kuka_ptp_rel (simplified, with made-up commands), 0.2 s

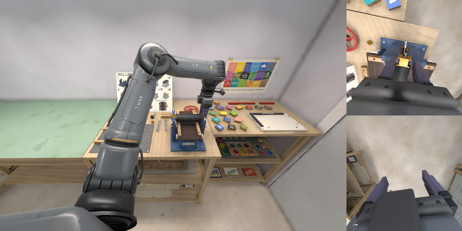R joints -18 139 35 110 -79 45 138, 420 -330 260, 0 0 -100, 0 -100 0, 94. L joints -20 136 -10 78 -63 49 -92, 417 636 190, -1 0 -100, -12 -99 0, 44. Torso joints 558. Base. Head 83 36. Camera 171 87 602, 10 80 -59, 99 -12 0

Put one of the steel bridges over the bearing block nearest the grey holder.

L: PTP_REL {A1 0.35, A2 1.81, A3 -0.75, A4 -1.29, A5 -0.88, A6 2.43, A7 -1.33}
